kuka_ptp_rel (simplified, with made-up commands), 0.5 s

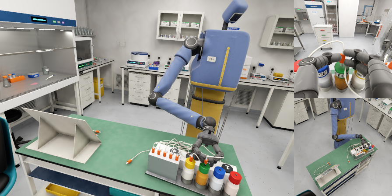R joints 39 22 -74 99 55 -53 116, 911 14 178, 97 2 -25, 2 -100 -4, 5, tips 0 -16 159, 15 10 161, -15 13 161. Torso joints 926. Base. Camera 1560 -61 718, -86 -32 -38, -37 93 6

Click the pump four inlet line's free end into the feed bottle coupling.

PTP_REL {A1 -0.39, A2 -0.19, A3 0.00, A4 -0.74, A5 -0.33, A6 0.69, A7 0.50}
GRIP(0.0)
